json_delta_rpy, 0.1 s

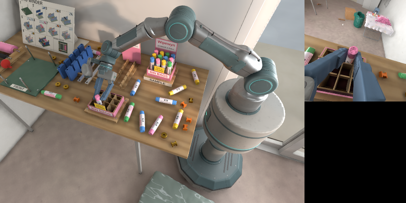R 728 244 97, 1 80 -60, 100 0 1, 22. Base. Camera 293 681 827, 18 -56 -80, -94 -34 2

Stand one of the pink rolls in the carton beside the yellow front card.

{"arm": {"position": {"x": 0.0, "y": -0.5, "z": -0.6}, "rotation": {"roll": -0.1, "pitch": 0.1, "yaw": 0.0}, "grip": 0.41}}
